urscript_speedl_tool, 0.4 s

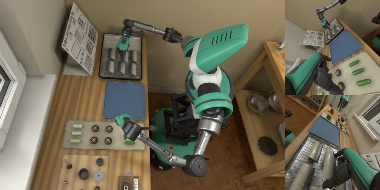R 9 1114 1030, -1 100 -1, -25 -1 -97, 60, tips 15 -5 125, 15 96 127, 6 45 63, -11 43 56, -22 42 51. L 29 1037 461, -17 99 1, 20 4 -98, 72, tips 15 13 123, 15 -105 124, 6 -44 74, -10 -40 66, -22 -39 59. Base. Camera 1191, 10 84 54, 99 -12 0

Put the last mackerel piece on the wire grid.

speedl(in_tool([-0.050, -0.091, 0.003, 0.00, 0.00, 0.00]), a=5) # right
rq_move(136) # right
set_thumb([0.000, 0.000, 0.000]) # right
set_index([0.000, 0.000, 0.000]) # right
set_middle([0.000, 0.000, 0.000]) # right
set_ring([0.000, 0.000, 0.000]) # right
set_little([0.000, 0.000, 0.000]) # right
speedl(in_tool([0.000, 0.000, 0.000, 0.00, 0.00, 0.00]), a=5) # left
rq_move(63) # left
set_thumb([0.000, 0.000, 0.000]) # left
set_index([0.000, 0.000, 0.000]) # left
set_middle([0.000, 0.000, 0.000]) # left
set_ring([0.000, 0.000, 0.000]) # left
set_little([0.000, 0.000, 0.000]) # left
set_base([0.000, 0.000, 0.000])
